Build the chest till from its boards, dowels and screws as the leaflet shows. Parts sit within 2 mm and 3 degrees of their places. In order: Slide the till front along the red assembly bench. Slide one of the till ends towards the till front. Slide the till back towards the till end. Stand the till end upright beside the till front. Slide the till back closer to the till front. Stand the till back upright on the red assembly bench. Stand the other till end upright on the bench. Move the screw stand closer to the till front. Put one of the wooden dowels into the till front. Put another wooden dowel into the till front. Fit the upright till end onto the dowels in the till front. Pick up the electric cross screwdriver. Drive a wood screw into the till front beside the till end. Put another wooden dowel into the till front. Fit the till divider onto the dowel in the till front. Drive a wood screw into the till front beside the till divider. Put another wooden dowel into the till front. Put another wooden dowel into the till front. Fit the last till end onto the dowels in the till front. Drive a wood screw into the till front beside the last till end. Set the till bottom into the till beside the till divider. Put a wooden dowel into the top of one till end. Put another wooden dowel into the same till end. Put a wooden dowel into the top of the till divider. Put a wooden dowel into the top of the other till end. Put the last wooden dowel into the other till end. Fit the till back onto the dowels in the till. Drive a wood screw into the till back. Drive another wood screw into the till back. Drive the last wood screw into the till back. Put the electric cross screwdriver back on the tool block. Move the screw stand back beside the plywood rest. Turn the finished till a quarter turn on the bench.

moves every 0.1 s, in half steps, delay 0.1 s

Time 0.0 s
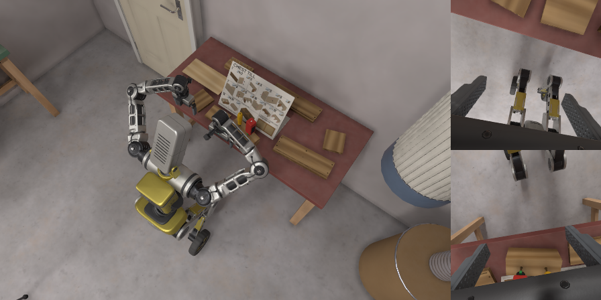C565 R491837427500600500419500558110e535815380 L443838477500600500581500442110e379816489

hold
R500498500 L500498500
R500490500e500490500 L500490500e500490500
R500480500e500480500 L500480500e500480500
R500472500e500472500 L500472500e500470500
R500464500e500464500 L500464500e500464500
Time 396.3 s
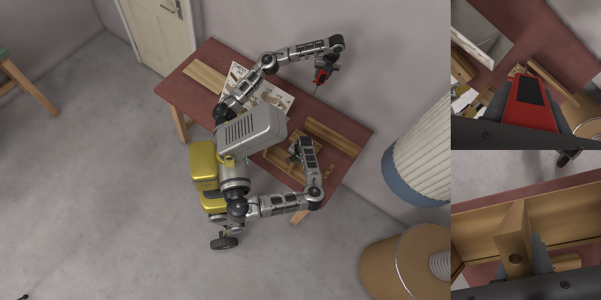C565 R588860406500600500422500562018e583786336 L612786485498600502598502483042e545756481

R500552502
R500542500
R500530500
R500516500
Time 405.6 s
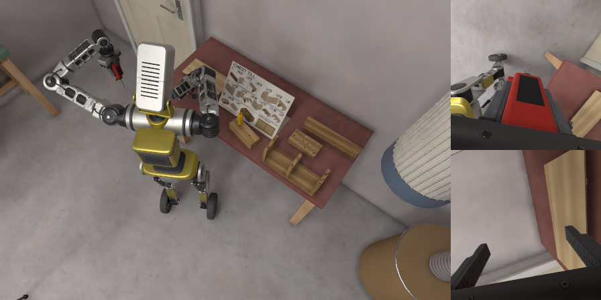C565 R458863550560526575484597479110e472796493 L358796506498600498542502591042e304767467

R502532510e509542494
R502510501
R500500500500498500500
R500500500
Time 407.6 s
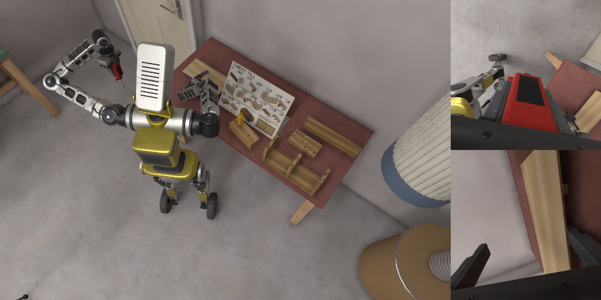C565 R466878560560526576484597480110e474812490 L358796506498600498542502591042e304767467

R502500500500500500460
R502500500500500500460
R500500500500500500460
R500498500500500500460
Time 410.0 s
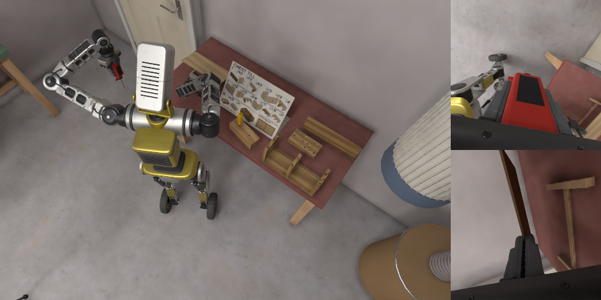C565 R464865558560526576483596480002e478802493 L358796506498600498542502591042e304767467

R464450443504510528500
R475446446508514543500e540464503
R491438459508518554500e558452501
R501432469508524562500e561440496 Le500502500
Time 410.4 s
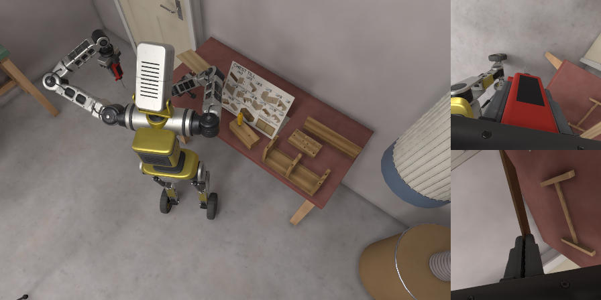C565 R458852545556542571452587487002e486790494 L358796506498600498542502591042e305768467

R503428470509530564500e555434491
R503424469508534562500e557440487
R500426463506536560500e558458483
R499422459503540559500e555462479
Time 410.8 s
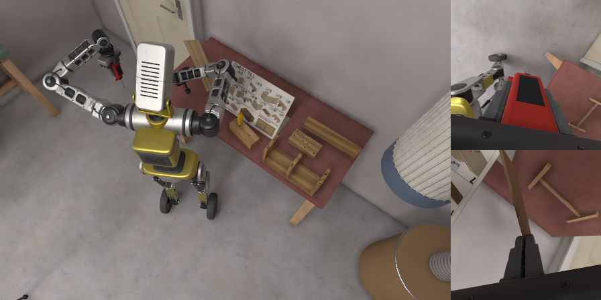C565 R458837539549561562420560504002e496780492 L358796506498600498542502591042e304767467

R496422456501544557500e542454478
R492422455500546555500e531438476
R486436450498552556500e528450477
R485450444494558555500e526460478
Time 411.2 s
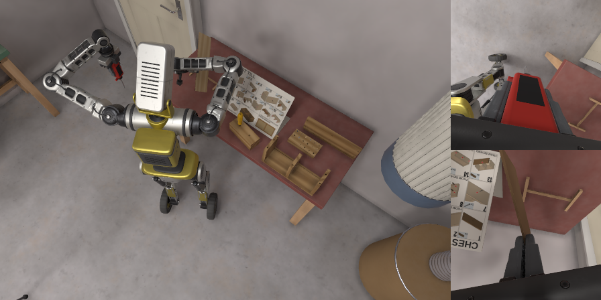C565 R456819527535582546410516540002e507767486 L358796506498600498542502591042e304767467

R484456440492562553500e526474480
R484456438489564550500e527486482
R483454434484566547500e523492484
R480448433481570543500e521490485
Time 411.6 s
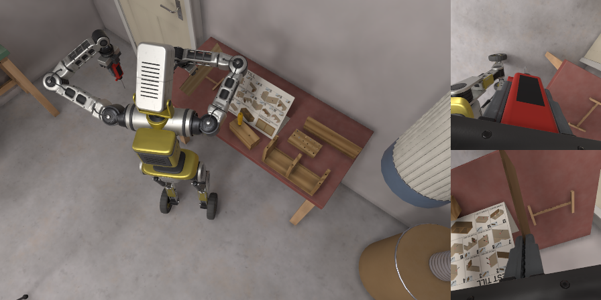C565 R453810513517595525438491578002e513763482 L358796506498600498542502591042e304767467

R481444435478570538500e517484484
R481444437475566533500e515484484
R484454450479552523500e511486487
R488468468485536514500e508488490
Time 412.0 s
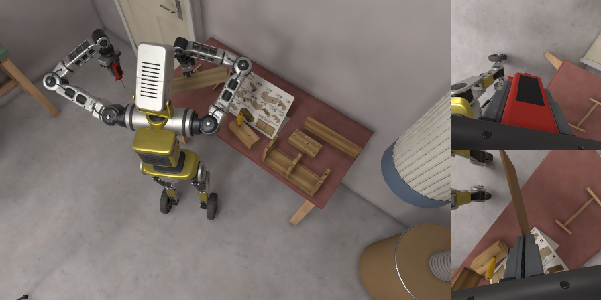C565 R449798500500600504483496598002e517760479 L358796506498600498542502591042e304767467

R493484485492518508500
R497494497
hold
hold
B497500497
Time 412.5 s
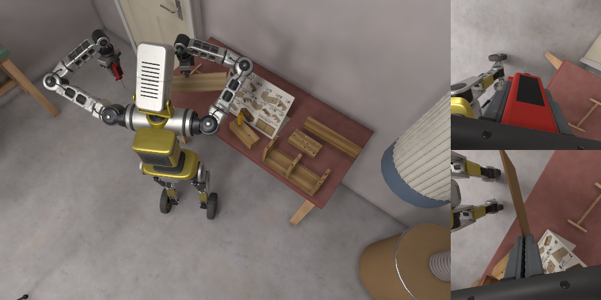C565 R448796498496600500491499600002e517759478 L358796506498600498542502591042e304767467

B489500489
B477501477
R502498493 B466501466
L501496496 B456501456
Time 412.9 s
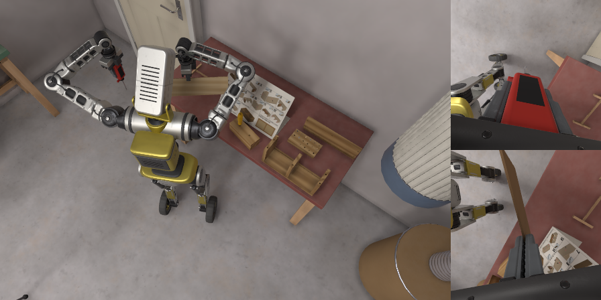C565 R451796491496600500496500600002e518759470 L361796503498600498546503589042e306767466

B448502448
B442503442
B438504438
R499498498 L499498498 B436504436
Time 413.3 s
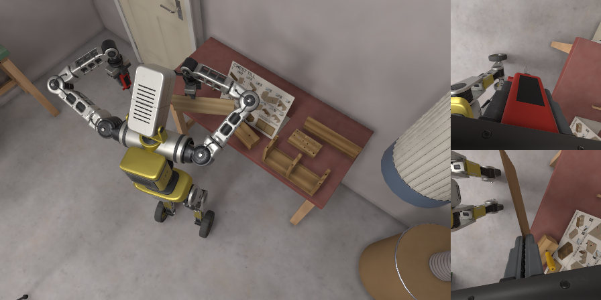C565 R459796461496600501513499599002e522759432 L372796488497600499560503580042e310767462

R500498500499502498500 B437504436
B441504439
L500498500 B446503445
B453502452
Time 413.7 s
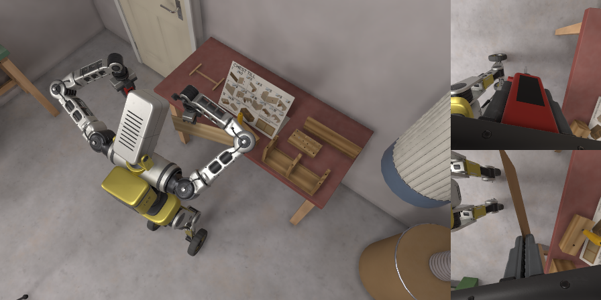C565 R460796426497600502532499595002e516759385 L381796470497600499574502567042e315767456

B461501460
B471501471
R500500503 L500500503 B483501482
R498500504500498500500 L498500504 B494500493
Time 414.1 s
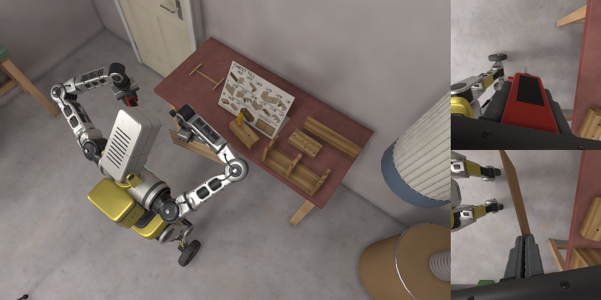C565 R458796405498600502543499590002e507759354 L384796458497600500582502558042e318767451

B500500494
L501498501 B501500487
R501500499 B500500477
B499500468
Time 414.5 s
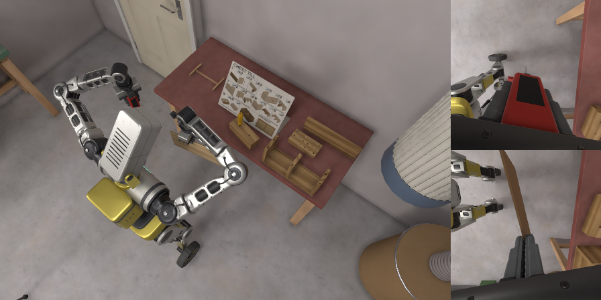C565 R459796404497600502545499589002e507759352 L387796459497600499583502555042e320767453

L501498499 B499500459
R501500499 B499500451
B499500445
L501498498 B499500439
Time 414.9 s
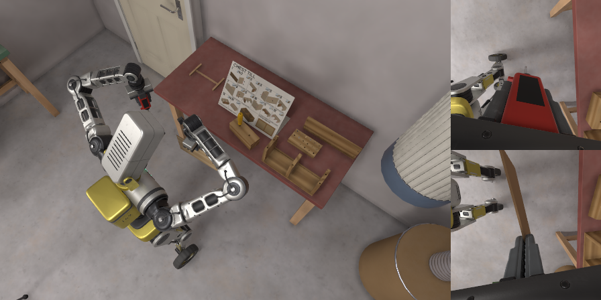C565 R466796394498600502557499582002e507759337 L402796458497600500590502543042e333767461

B499500433
R501498498 B499500428
B499500425
L501496498 B499500423
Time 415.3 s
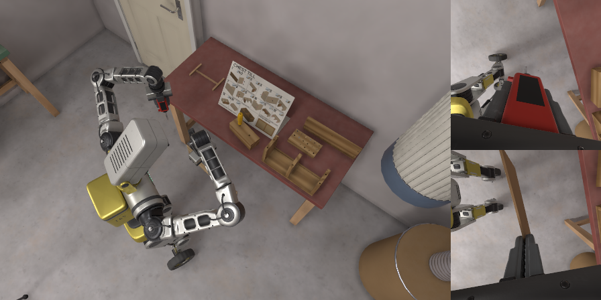C565 R476796375498600503575499566002e500759307 L428796453497600501598503520042e365767472

B500500422
L500498500 B500500421
B499500422
B499500424
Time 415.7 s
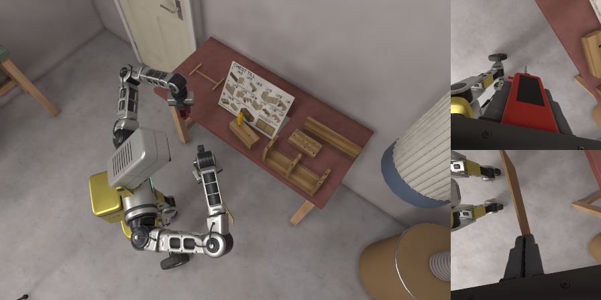C565 R480796356499600503587499549002e491759288 L450796443497600501600503499042e389767475

B499500426
B499500430
B499500436
B500500442
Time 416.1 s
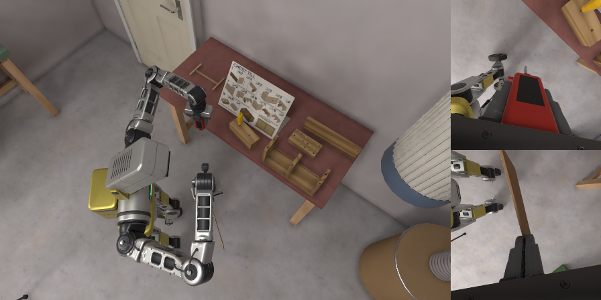C565 R479796337500600503596499528002e475759267 L470796427498600502597503477042e418767473

B500500448
B499500455
L498498500 B499500463
R498498502 B500500472
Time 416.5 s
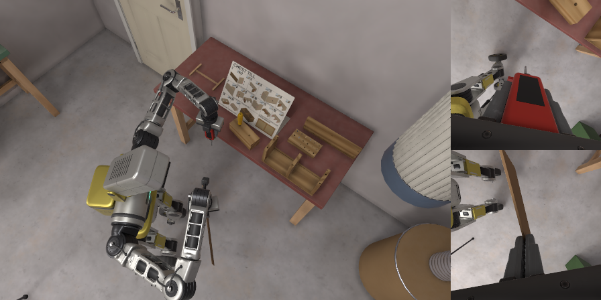C565 R476796322500600503599499512002e458759253 L482796413498600502592503461042e441767466

L498498502 B500500481
B500500490
B502500499
B508500508
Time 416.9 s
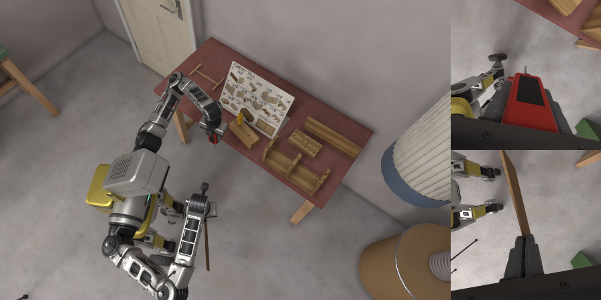C565 R475796319500600503600499508002e454759251 L484796410498600502591502458042e445767464

L500498502 B516500517
R504502501 B525501524
B534501532
B541501539
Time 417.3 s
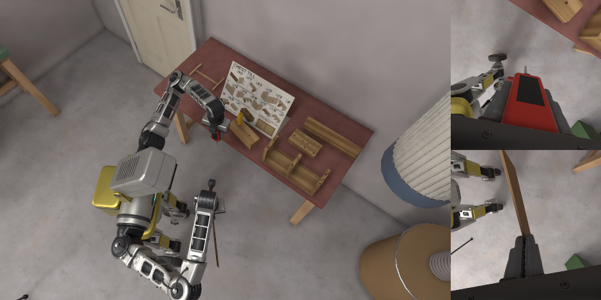C565 R485796324500600503599499514002e465759253 L488796415498600502593502463042e446767466

B548502545
B553503551
L500500502 B558503556
B562503560
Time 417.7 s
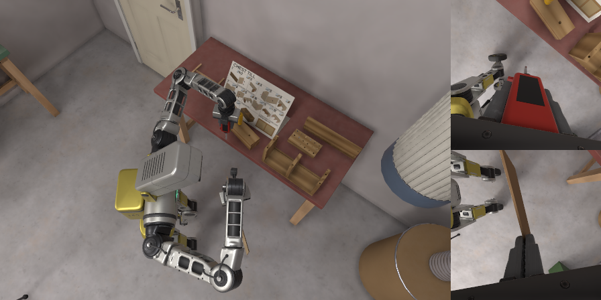C565 R513796338500600503595499531002e508759267 L501796428498600502598502479042e451767472

R500498502 B565504563
B567504564
B568504565
R500500500 B567504565
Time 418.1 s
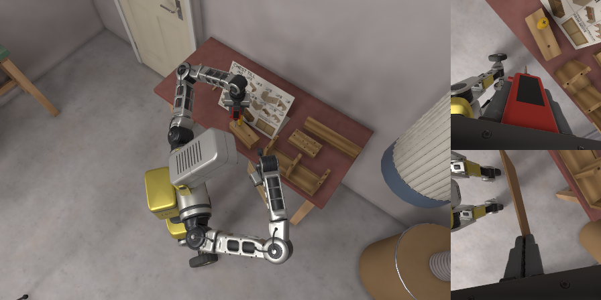C565 R542796361499600503587499549002e552759290 L512796447498600501600502499042e454768480

B566504564
B564504562
B560503558
B555503553
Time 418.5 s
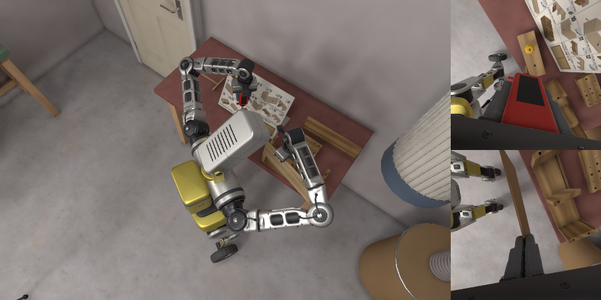C565 R563796385498600503578499563002e580759313 L519796465497600501599502516042e456768486

B550502548
B544502543
B537501536
B529501528
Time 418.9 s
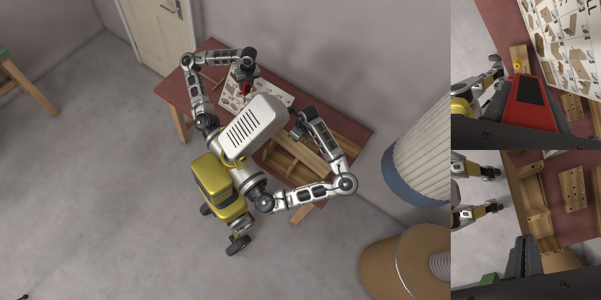C565 R577796408498600503568500574002e606759341 L522796480497600500595502530042e457768492

R498498496 L499496497 B521500520
B513500512
hold
R499498497
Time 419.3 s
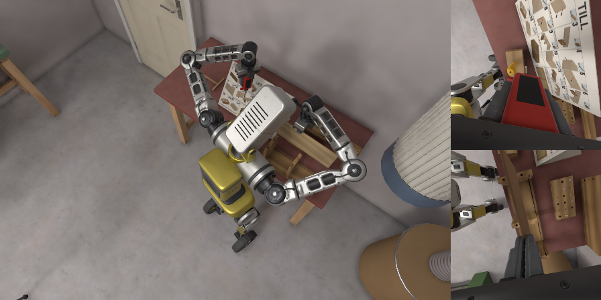C565 R582796417498600502564500577002e616759354 L523796486497600500593503535042e457767496

hold
hold
hold
R506518506
